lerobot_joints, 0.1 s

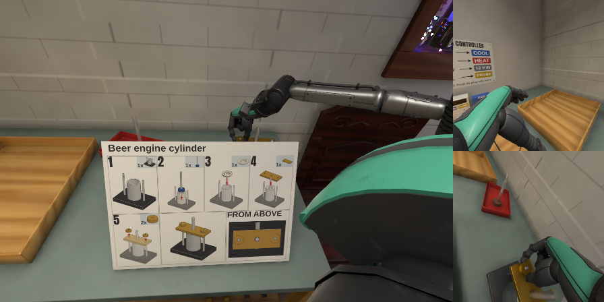R joints 61 93 -69 104 77 -42 18, 473 -466 140, -2 0 -100, 100 -1 -2, 3, tips 1 33 125, 28 59 125, 6 44 73, -10 41 65, -22 40 59. L joints -9 10 12 137 20 -50 36, 485 249 204, 61 -41 -67, -78 -48 -41, 96, tips 15 12 123, 21 -106 124, 4 -106 125, -13 -107 122, -28 -104 102. Torso joints 273. Base. Head -41 37. Camera 107 -57 555, 54 -53 -66, -65 -75 6
{"right_j1.pos": 61.0, "right_j2.pos": 93.0, "right_j3.pos": -69.1, "right_j4.pos": 104.0, "right_j5.pos": 77.5, "right_j6.pos": -41.8, "right_j7.pos": 17.8, "right_grip.pos": 3, "right_thumb_x.pos": 1.2, "right_thumb_y.pos": 33.0, "right_thumb_z.pos": 124.7, "right_index_x.pos": 28.2, "right_index_y.pos": 58.5, "right_index_z.pos": 125.2, "right_middle_x.pos": 6.2, "right_middle_y.pos": 43.8, "right_middle_z.pos": 72.8, "right_ring_x.pos": -9.8, "right_ring_y.pos": 40.9, "right_ring_z.pos": 65.0, "right_little_x.pos": -21.7, "right_little_y.pos": 40.0, "right_little_z.pos": 58.7, "left_j1.pos": -9.4, "left_j2.pos": 9.8, "left_j3.pos": 12.2, "left_j4.pos": 136.6, "left_j5.pos": 19.7, "left_j6.pos": -50.0, "left_j7.pos": 35.7, "left_grip.pos": 100, "left_thumb_x.pos": 15.0, "left_thumb_y.pos": 12.0, "left_thumb_z.pos": 123.1, "left_index_x.pos": 21.1, "left_index_y.pos": -105.6, "left_index_z.pos": 124.2, "left_middle_x.pos": 4.0, "left_middle_y.pos": -106.2, "left_middle_z.pos": 125.3, "left_ring_x.pos": -12.6, "left_ring_y.pos": -106.9, "left_ring_z.pos": 121.5, "left_little_x.pos": -28.1, "left_little_y.pos": -104.4, "left_little_z.pos": 102.2, "t1.pos": 272.9, "forward.pos": 0.0, "left.pos": 0.0, "turn_left.pos": 0.0, "pan.pos": -41.1, "tilt.pos": 36.9}

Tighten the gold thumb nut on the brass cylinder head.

{"right_j1.pos": 61.0, "right_j2.pos": 92.9, "right_j3.pos": -69.1, "right_j4.pos": 104.0, "right_j5.pos": 77.4, "right_j6.pos": -41.8, "right_j7.pos": 17.9, "right_grip.pos": 0, "right_thumb_x.pos": 11.2, "right_thumb_y.pos": 36.0, "right_thumb_z.pos": 123.8, "right_index_x.pos": 21.2, "right_index_y.pos": 55.5, "right_index_z.pos": 123.2, "right_middle_x.pos": 6.2, "right_middle_y.pos": 43.8, "right_middle_z.pos": 72.8, "right_ring_x.pos": -9.8, "right_ring_y.pos": 40.9, "right_ring_z.pos": 64.2, "right_little_x.pos": -21.5, "right_little_y.pos": 40.0, "right_little_z.pos": 58.8, "left_j1.pos": -9.4, "left_j2.pos": 9.8, "left_j3.pos": 12.2, "left_j4.pos": 136.6, "left_j5.pos": 19.7, "left_j6.pos": -50.0, "left_j7.pos": 35.7, "left_grip.pos": 100, "left_thumb_x.pos": 15.0, "left_thumb_y.pos": 11.9, "left_thumb_z.pos": 123.1, "left_index_x.pos": 21.1, "left_index_y.pos": -105.6, "left_index_z.pos": 124.2, "left_middle_x.pos": 4.0, "left_middle_y.pos": -106.2, "left_middle_z.pos": 125.3, "left_ring_x.pos": -12.6, "left_ring_y.pos": -106.9, "left_ring_z.pos": 121.5, "left_little_x.pos": -28.1, "left_little_y.pos": -104.4, "left_little_z.pos": 102.2, "t1.pos": 272.9, "forward.pos": -0.1, "left.pos": 0.1, "turn_left.pos": 0.0, "pan.pos": -41.1, "tilt.pos": 36.9}
